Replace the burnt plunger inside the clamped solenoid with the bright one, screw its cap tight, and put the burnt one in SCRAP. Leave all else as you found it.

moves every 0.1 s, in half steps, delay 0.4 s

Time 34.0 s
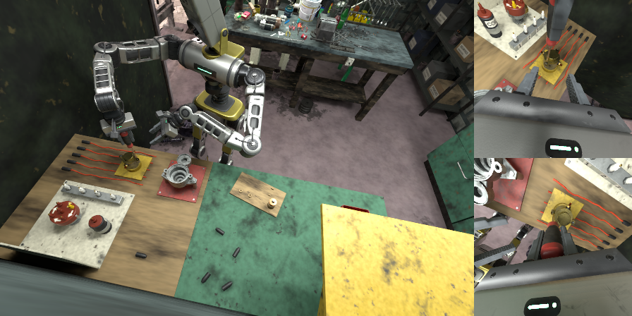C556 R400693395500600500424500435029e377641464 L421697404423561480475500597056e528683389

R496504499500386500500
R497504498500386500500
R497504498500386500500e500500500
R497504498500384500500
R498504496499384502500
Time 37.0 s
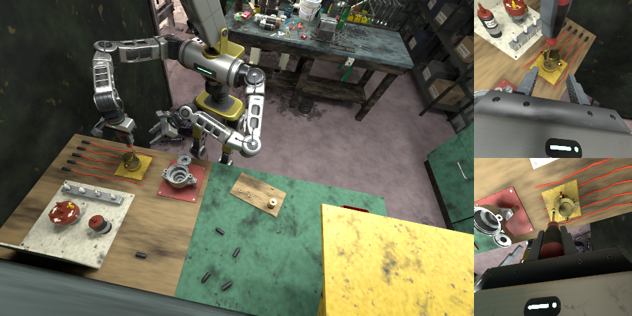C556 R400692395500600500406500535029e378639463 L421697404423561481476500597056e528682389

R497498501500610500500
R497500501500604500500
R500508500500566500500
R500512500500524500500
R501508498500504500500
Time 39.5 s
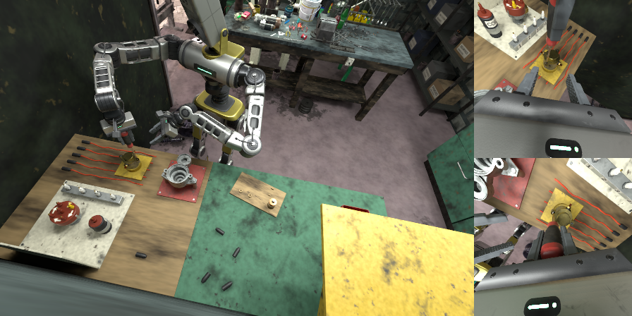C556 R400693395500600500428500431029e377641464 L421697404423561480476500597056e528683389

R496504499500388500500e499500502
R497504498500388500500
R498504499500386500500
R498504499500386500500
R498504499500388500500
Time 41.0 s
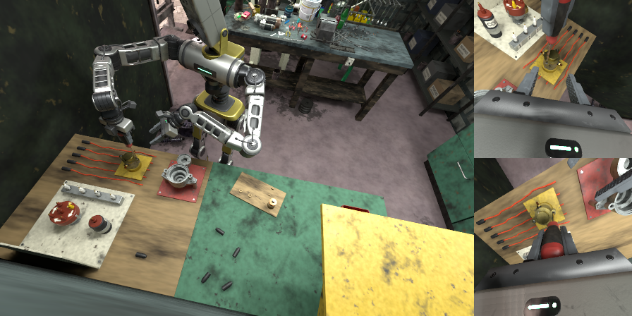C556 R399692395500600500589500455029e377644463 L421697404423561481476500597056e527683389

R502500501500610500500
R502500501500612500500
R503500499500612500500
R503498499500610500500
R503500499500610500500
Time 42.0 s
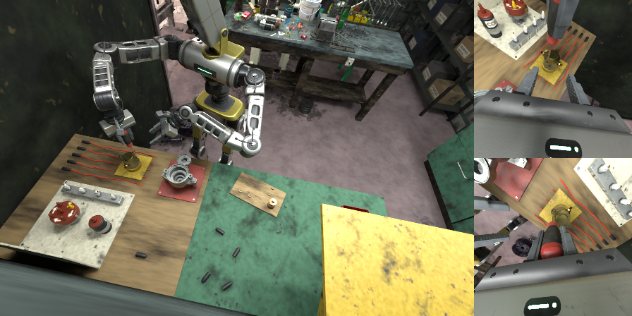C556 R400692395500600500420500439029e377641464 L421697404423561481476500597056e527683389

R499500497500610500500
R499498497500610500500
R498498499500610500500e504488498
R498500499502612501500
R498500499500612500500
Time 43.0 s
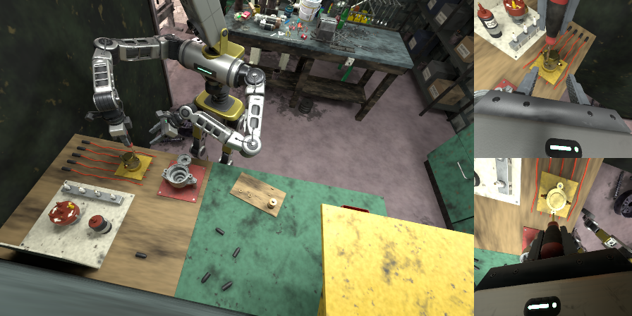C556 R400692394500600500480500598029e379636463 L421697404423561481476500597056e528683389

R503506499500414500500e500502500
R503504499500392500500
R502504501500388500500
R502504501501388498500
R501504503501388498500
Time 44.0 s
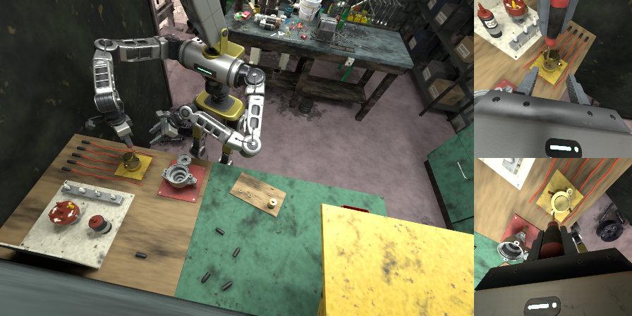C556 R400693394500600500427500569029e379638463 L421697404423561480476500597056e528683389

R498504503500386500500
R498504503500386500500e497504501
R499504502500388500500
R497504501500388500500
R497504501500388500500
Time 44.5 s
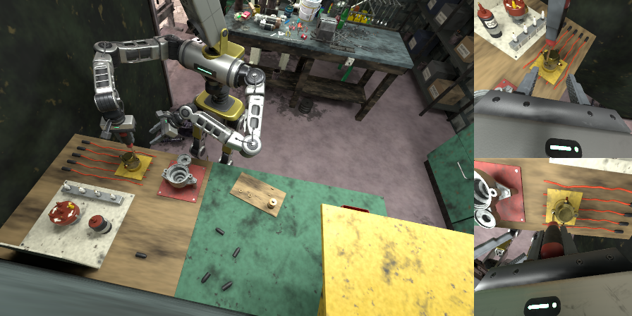C556 R400693395500600500403500475029e378640463 L421697404423561480476500597056e528683389

R497504501500388500500
R497504501500386500500
R496504499500386500500
R497504498500388500500
R497504498500388500500
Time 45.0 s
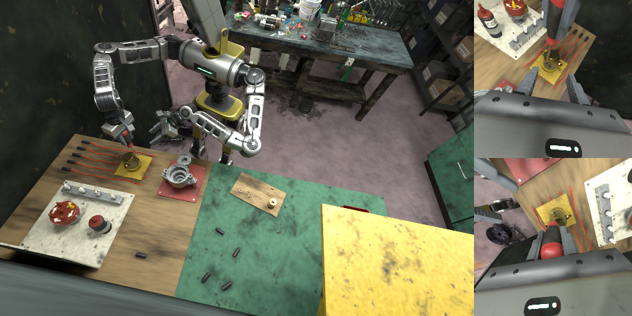C556 R399693395500600500470500405029e377642464 L421697404423561481476500597056e528683389

R498504499500388500500e501500498
R499504497499388502500
R499504497499394502500
R499504497500432500500
R498504499500472500500
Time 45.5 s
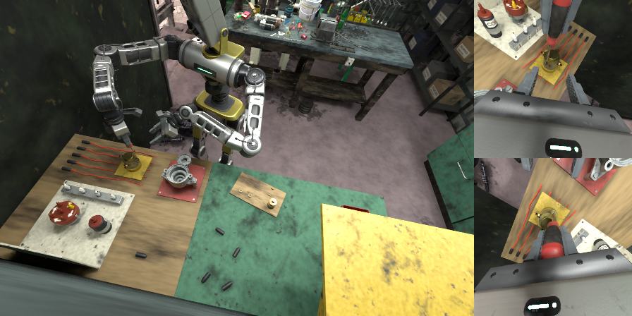C556 R399693395500600500565500424029e377644464 L421697404423561480476500597056e528683389

hold
hold
R500498500
R500492500500508500500
R500490500500544500500
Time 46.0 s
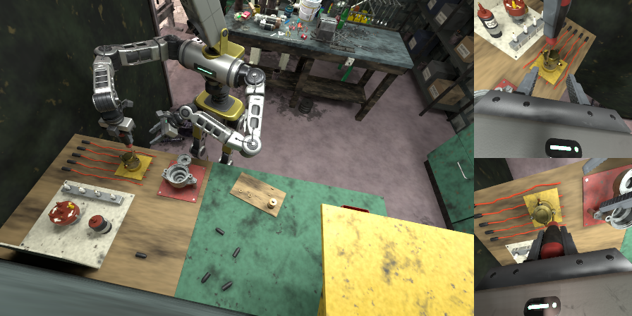C556 R399693395500600500599500484029e377644463 L421697404423561480476500597056e528683389

R500494500500586500500
R501500503500606500500
R501500503500610500500
R501500503500610500500
R502500501500610500500e502488501
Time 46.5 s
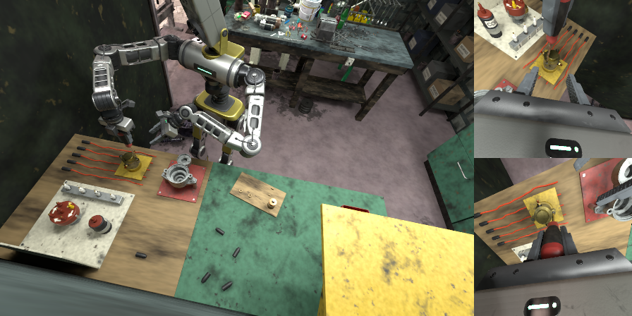C556 R399691395500600500593500464029e377643463 L421697404423561481476500597056e528683389

R502500501500610500500
R503498499500612500500
R503500499500612500500
R503500499500610500500
R503498499500610500500
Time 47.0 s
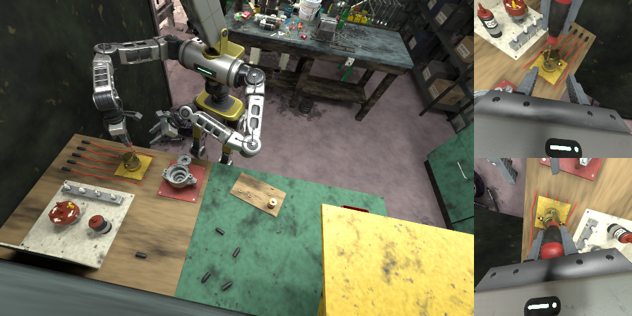C556 R399692395500600500519500402029e377642464 L421697404423561481476500597056e528683389

R503498499500610500500
R501500498500610500500
R501500498500610500500
R501500498500612500500e503488499
R501498498500612500500
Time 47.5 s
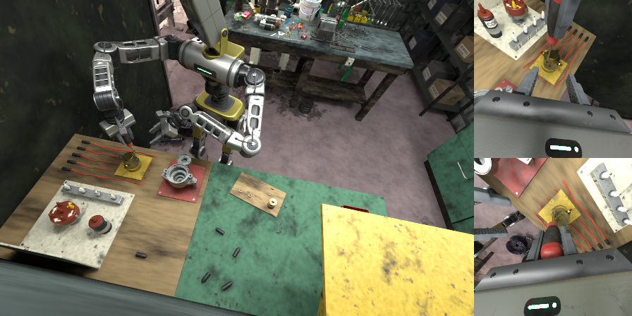C556 R400691395500600500427500432029e377640464 L421697404423561481476500597056e527683389

R501500498500610500500
R499500497500610500500
R498500499500610500500
R498498499500612500500
R498498499500612500500e506484499
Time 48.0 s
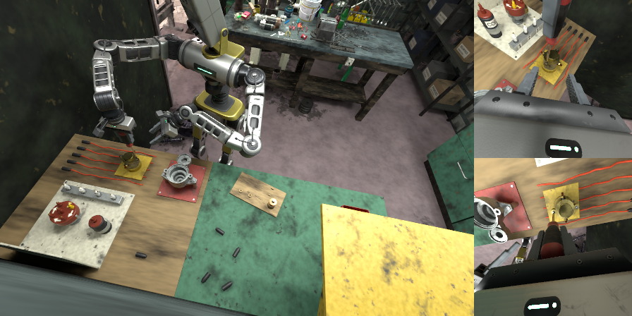C556 R400692395500600500403500526029e378638464 L421697404423561481476500597056e527682389

R498500499500610500500
R498500499500610500500
R498500499501604498500
R498504499500566500500
R500512500500518500500
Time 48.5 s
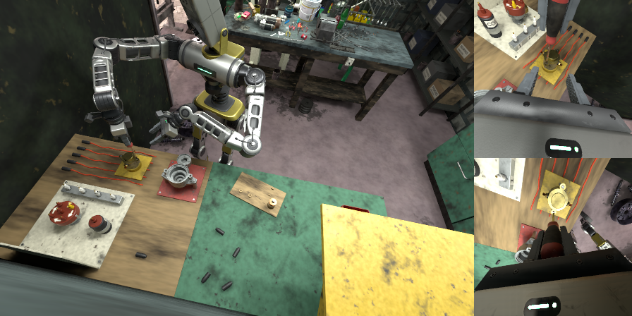C556 R400692394500600500470500596029e379636464 L421697404423561481476500597056e528683389

R502510501500460500500
R503504499500414500500
R503504499500392500500
R502504501500388500500
R502504501499386497500
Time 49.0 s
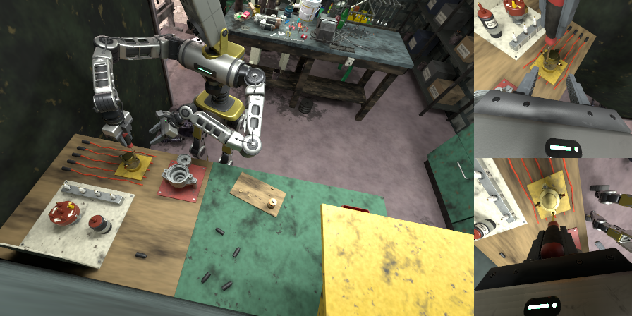C556 R399693394500600500524500597029e379635464 L421697404423561480476500597056e528683389

R501504503499386497500
R501504503501388498500e496508502
R501504503500388500500
R501504503500388500500
R499504502501386498500
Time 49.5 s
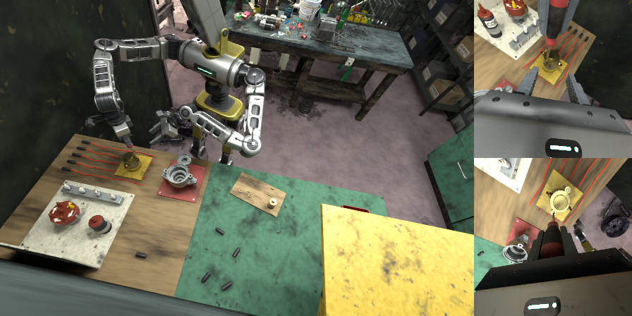C556 R400693394500600500434500575029e379637463 L421697404423561480476500597056e528683389

R499504502501386498500
R499504502500388500500
R499504502500388500500
R499504502500388500500e498502503
R499504502500386500500
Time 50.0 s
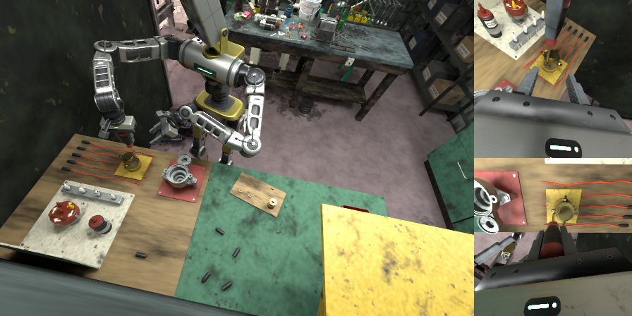C556 R400693395500600500401500484029e378639464 L421697404423561481476500597056e528683389

R497504501500386500500
R497504501500388500500
R497504501501388498500
R497504501500388500500
R498504499500388500500
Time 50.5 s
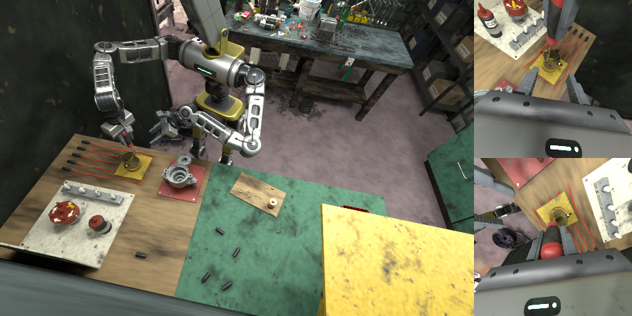C556 R400693395500600500461500408029e377641464 L421697404423561480475500597056e528683389

R497504498500386500500
R497504498500386500500
R498504499500388500500
R499502497500396500500e501500498
R499498497500432500500
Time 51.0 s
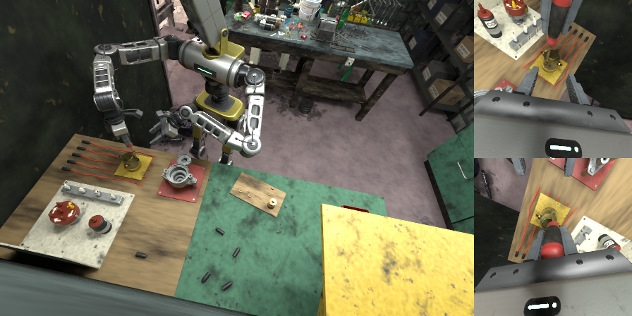C556 R399693395500600500557500418029e377643464 L421697404423561480476500597056e527683389

R500492500500480500500
R500490500500540500500
R501494503500584500500
R501500503500606500500
R501500503500610500500
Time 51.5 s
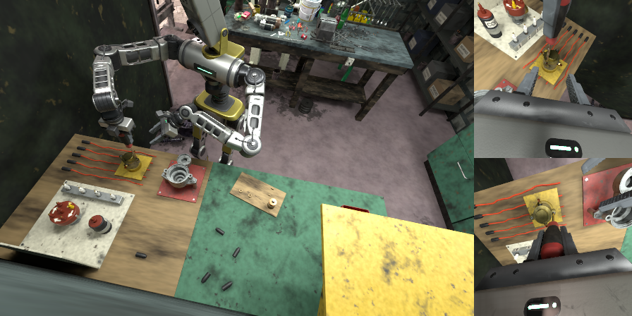C556 R399692395500600500599500483029e377644463 L421697404423561481476500597056e528682389

R502498501500610500500
R502500501500610500500
R502500501500612500500e502488501
R502500501500612500500
R503498499500610500500
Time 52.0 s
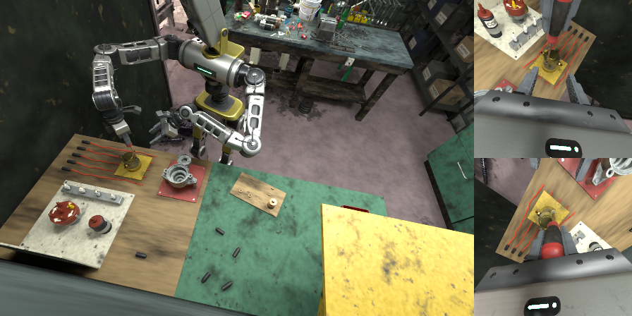C556 R399691395500600500556500417029e377643464 L421697404423561481476500597056e528682389

R503500499500610500500
R501498498500610500500
R503498499500610500500
R503500499500612500500
R501500498500612500500e503490499
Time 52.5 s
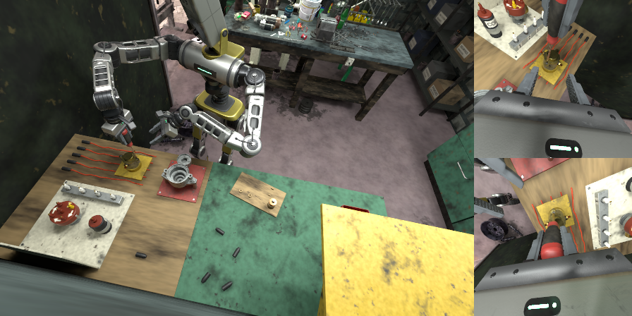C556 R399691395500600500460500408029e377641464 L421697404423561480475500597056e528683389

R501500498500610500500
R501500498500610500500
R501500498500610500500
R499498497500610500500
R498498499500610500500e506484499
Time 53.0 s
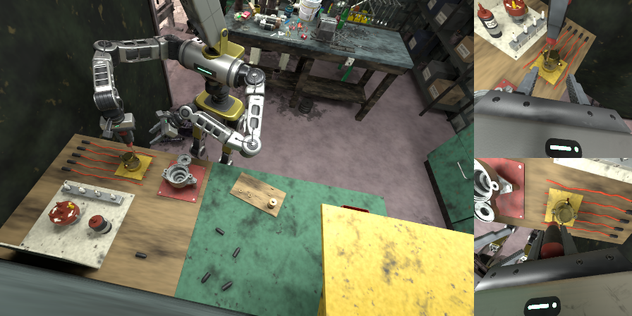C556 R400691395500600500401500486029e378639464 L421697404423561481476500597056e527683389

R498500499500612500500
R498500499500612500500
R498500499500610500500
R498500499500610500500
R498500499500604500500
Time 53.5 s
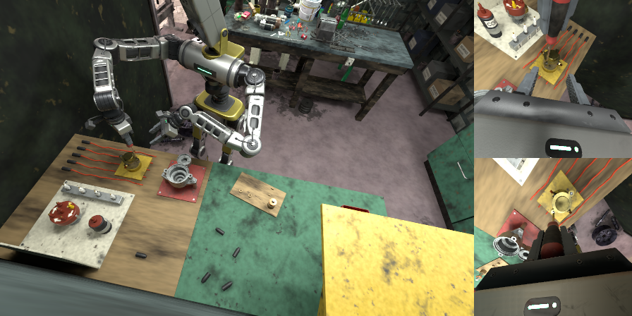C556 R400691395500600500435500576029e379637464 L421697404423561481476500597056e527683389

R498504499500566500500
R500510500500526500500
R500510500
hold
hold
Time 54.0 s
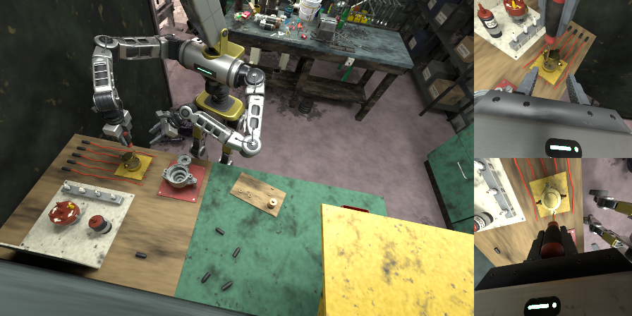C556 R399692394500600500525500597029e379634464 L421697404423561480476500597056e527683389

R500504500500454500500
R502504501498408499500
R502504501498388499500
R502504501500388500500
R502504501500388500500e498504499
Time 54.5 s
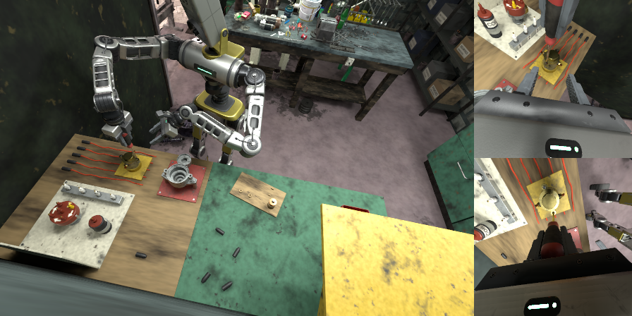C556 R399693394500600500527500596029e380634463 L421697404423561480476500597056e527683389

R502504501500388500500
R502504501501388498500
R501504503501386498500
R499504502501386498500
R499504502500386500500
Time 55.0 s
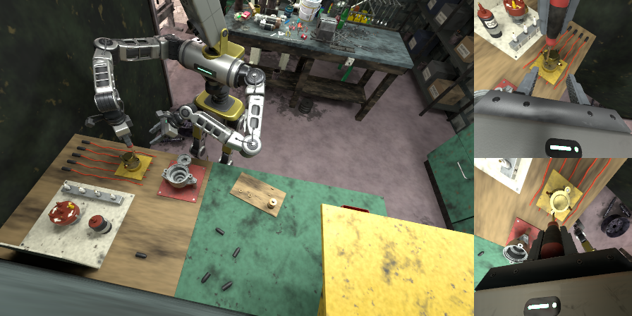C556 R400693395499600500435500576029e379636463 L421696404423561480476500597056e527683389

R499504502500388500500
R498504503500388500500
R498504503501386498500
R498504503501386498500
R499504502500388500500e498504499
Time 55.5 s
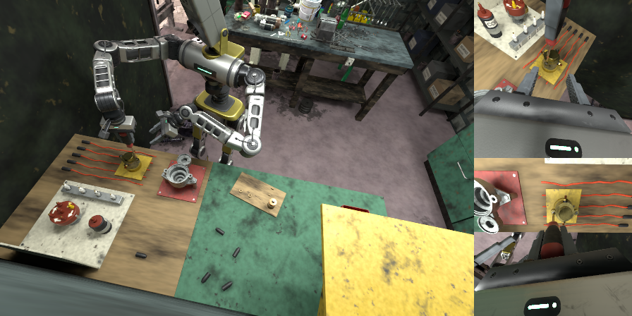C556 R400692395499600500401499484029e378639463 L421697404423561480476500597056e528683389

R497504501500388500500
R497504501500386500500
R497504501500386500500
R497504501500388500500
R497504498500388500500
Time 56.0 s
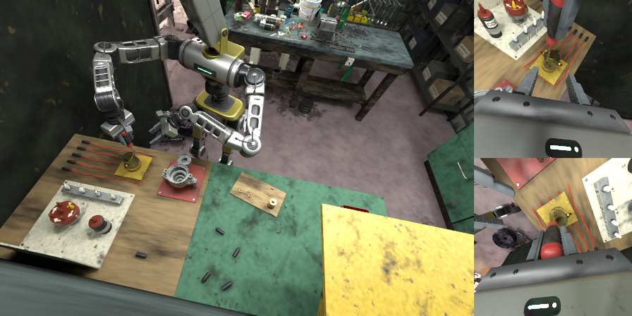C556 R400692395500600500460500408029e377641464 L421696404423561481476500597056e528683389

R497504498500388500500
R498504499500388500500
R498504499500388500500
R499502497500394500500
R499498497500432500500e502494501
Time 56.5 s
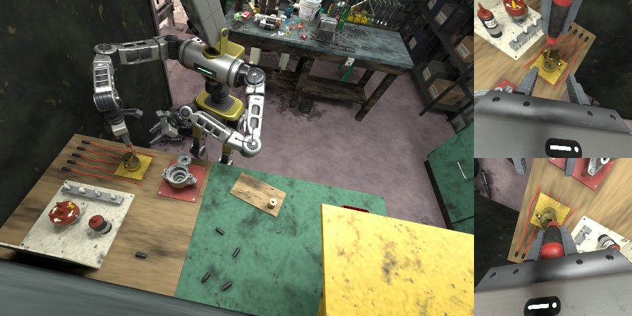C556 R399692395500600500557500418029e377643464 L421697404423561480476500597056e528683389

R500492500500480500500
R500490500500540500500
R499494502500584500500
R501500503500606500500
R501500503500610500500
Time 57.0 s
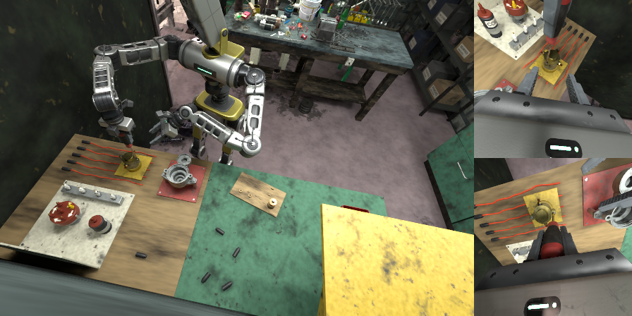C556 R399692395500600500599500483029e377644463 L421697404423561480475500597056e528683389

R502498501500610500500
R502498501500610500500
R502500501500612500500
R502500501500612500500
R502500501500610500500e502488501
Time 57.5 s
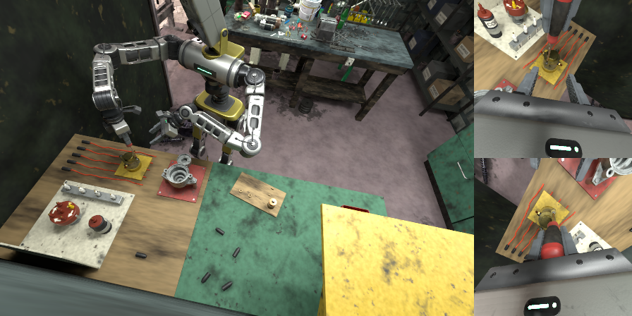C556 R399691395500600500556500417029e377642464 L421697404423561481476500597056e527683389

R503500499500610500500
R503498499500610500500
R503500499500610500500
R501500498500610500500
R501500498500612500500
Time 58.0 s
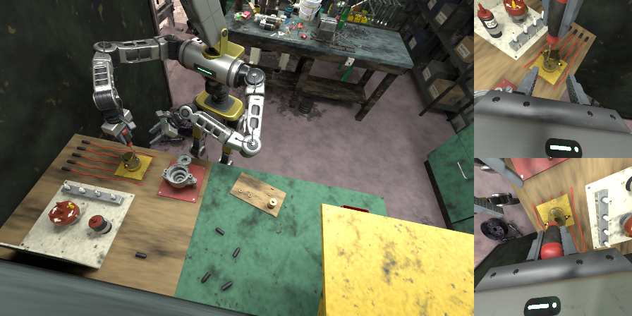C556 R399691395500600500460500408029e377641464 L421697404423561481476500597056e527683389

R501498498500612500500
R501500498500610500500e504484501
R501500498500610500500
R499498497500610500500
R499498497500612500500
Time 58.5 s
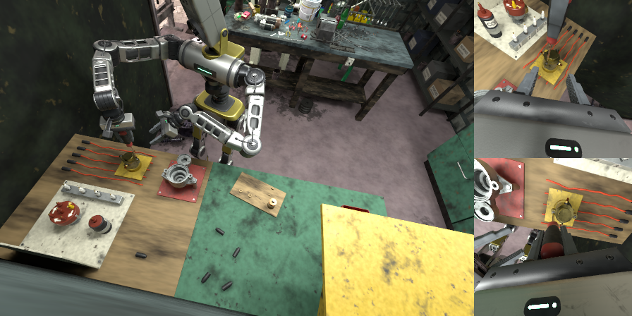C556 R400691395500600500401500486029e378639464 L421697404423561481476500597056e527683389

R499500497500612500500
R498500499500610500500
R498500499500610500500
R498500499500610500500
R498500499500604500500
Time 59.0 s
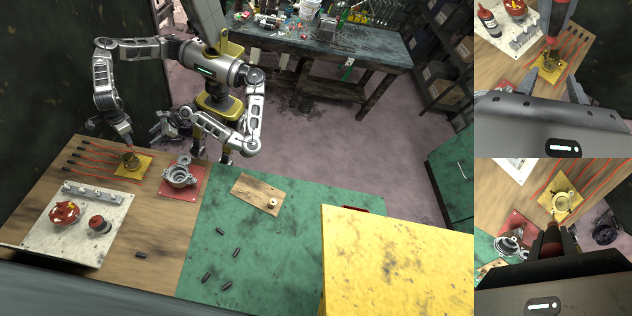C556 R400691394500600500443500582029e379635464 L421697404423561481476500597056e527683389

R497506501500566500500
R500510500500518500500
R502510501500460500500
R503504499500414500500
R502504501500392500500
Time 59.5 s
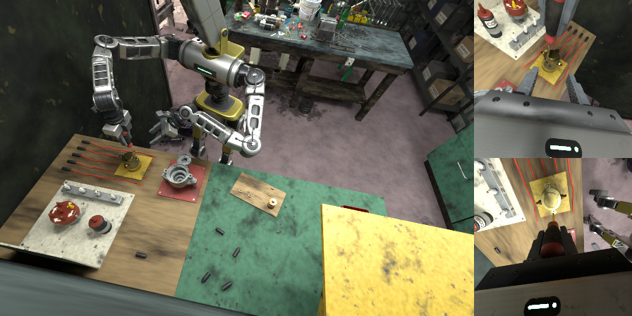C556 R399691394500600500525500597029e379634464 L421697404423561481476500597056e528683389

R502504501500388500500e497506501
R502504501500388500500
R502504501501388498500
R499504502501388498500
R501504503499386497500
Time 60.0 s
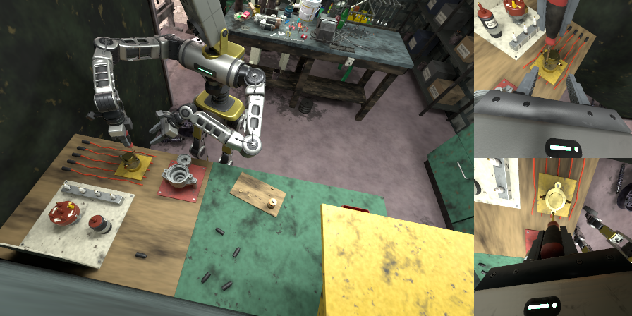C556 R400692394499600500460500592029e379636463 L421697404423561480476500597056e528683389

R501504503498386499500
R501504503500388500500
R499504502500388500500
R499504502501386498500
R499504502501386498500e498506499
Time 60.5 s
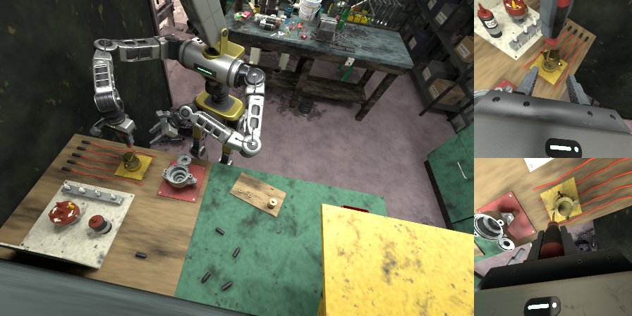C556 R400692395500600500403500524029e378638464 L421697404423561480476500597056e528683389

R499504502500388500500
R499504502500388500500
R497504501500388500500
R497504501501388498500
R497504501500388500500
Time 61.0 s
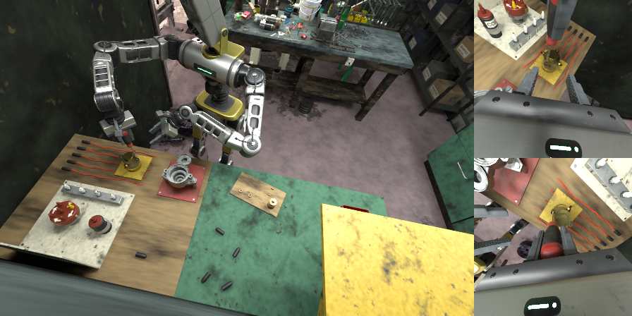C556 R400692395500600500428500431029e378640464 L421696404423561481476500597056e528683389

R497504501500386500500
R498504499500386500500
R497504498500388500500e501502498
R498504499500388500500
R498504499500388500500
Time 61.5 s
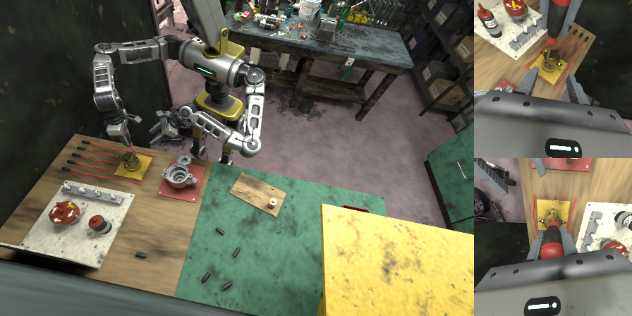C556 R399692395500600500520500402029e377642464 L421697404423561481476500597056e528682389

R499504497500394500500
R498504499500432500500
hold
hold
hold
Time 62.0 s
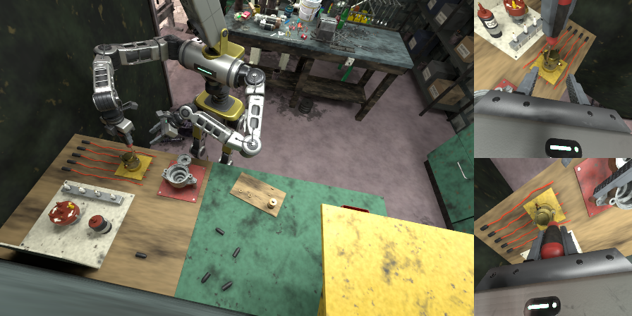C556 R399692395500600500594500465029e377643464 L421697404423561480475500597056e527683389

R500492500
R500482500500506500500
R500482500500540500500
R499492502502580501500
R501500503502600501500
R502500501500604500500e501486503
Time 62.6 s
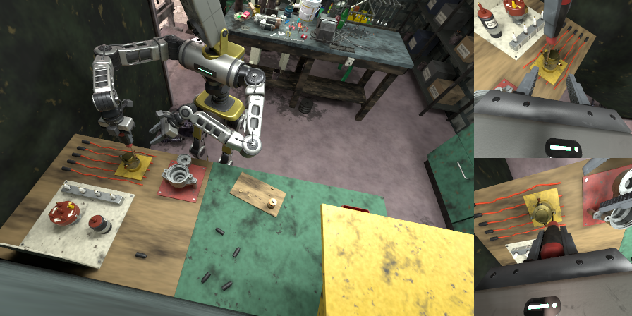C556 R399692395500600500599500484029e377644463 L421697404423561481476500597056e527683389

R502498501500606500500
R502498501500606500500
R502500501500604500500
R502500501500604500500
R502500501500606500500
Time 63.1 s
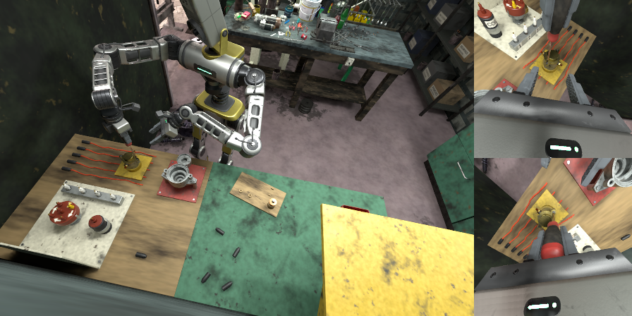C556 R399690395500600500567500426029e377641464 L421697404423561481476500597056e527683389

R503500499500606500500
R503500499500606500500
R503500499500604500500
R501500498500604500500
R501498498500600500500
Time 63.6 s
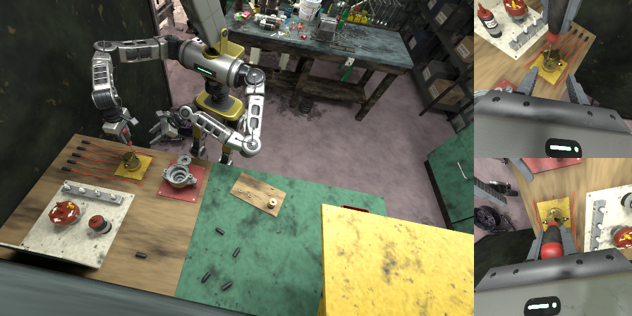C556 R399690395500600500478500403029e377640464 L421697404423561481476500597056e527683389

R498488499500580500500
R492478502500556500500
R472480505500542500500e497482508
R454488508500538500500
R438494509500538500500
